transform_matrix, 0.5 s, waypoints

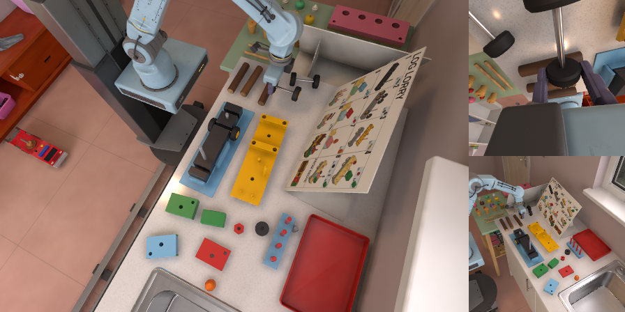R 561 40 72, 0 -6 -100, -2 -100 6, 46. Base. Camera 707 -508 769, -21 32 -92, 91 42 -6
matrix: 1.000 -0.018 0.000 0.561 -0.018 -0.998 -0.064 0.040 0.002 0.064 -0.998 0.072; gripper: 0.046
base: 0.000 0.000 0.000

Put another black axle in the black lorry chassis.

matrix: 1.000 0.000 -0.006 0.440 -0.003 -0.844 -0.537 -0.092 -0.004 0.537 -0.844 0.096; gripper: 0.036
